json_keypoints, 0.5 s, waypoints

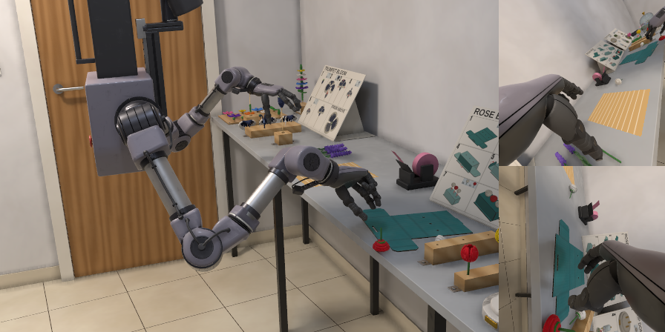R 568 -399 877, 49 -39 -78, 73 67 12, 53, tips 15 12 124, 24 81 125, 5 81 125, -11 40 66, -27 38 59. L 560 311 991, 32 -27 -91, -69 58 -42, 96, tips 15 12 123, 26 -105 124, 5 -106 125, -16 -106 122, -40 -102 103. Base. Camera -18 -1692 1419, 21 94 -28, 97 -23 -6
{"right": {"points": [508.9, -352.6, 970.8, 541.4, -424.1, 873.0, 594.8, -374.5, 882.0], "thumb": [14.8, 12.5, 124.3], "index": [23.6, 80.8, 125.2], "middle": [5.0, 81.0, 125.3], "ring": [-11.3, 40.1, 65.6], "little": [-27.1, 37.9, 59.2]}, "left": {"points": [520.6, 343.7, 1099.8, 519.3, 344.6, 966.5, 599.8, 277.1, 1015.8], "thumb": [15.0, 12.0, 123.1], "index": [25.9, -105.4, 124.4], "middle": [5.0, -106.2, 125.3], "ring": [-16.1, -106.3, 121.7], "little": [-39.7, -102.0, 103.2]}, "base": [0.0, 0.0, 0.000]}

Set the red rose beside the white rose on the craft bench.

{"right": {"points": [466.8, -403.2, 949.6, 517.6, -492.5, 877.4, 564.3, -435.3, 877.4], "thumb": [14.7, 12.6, 124.3], "middle": [5.0, 81.2, 125.4], "ring": [-11.4, 40.0, 65.7], "little": [-27.4, 37.7, 58.8]}, "left": {"points": [520.6, 343.3, 1099.7, 519.3, 344.4, 966.4, 599.8, 276.9, 1015.6]}}
